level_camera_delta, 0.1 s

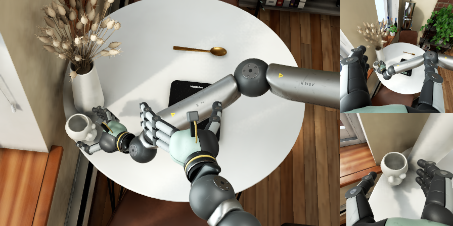R -191 1390 721, -69 51 51, 50 -18 85, 93, tips 0 -56 145, 23 54 147, 0 54 147, -23 54 147. L 53 908 512, -19 38 91, 98 4 19, 126, tips 0 76 145, 23 -74 147, 0 -74 147, -23 -74 147. Camera 2203, 3 87 49, 100 -3 0

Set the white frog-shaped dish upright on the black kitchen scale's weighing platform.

R486511506501501501501t500499500i500500500m500500500r500500500 L500500500500500500500
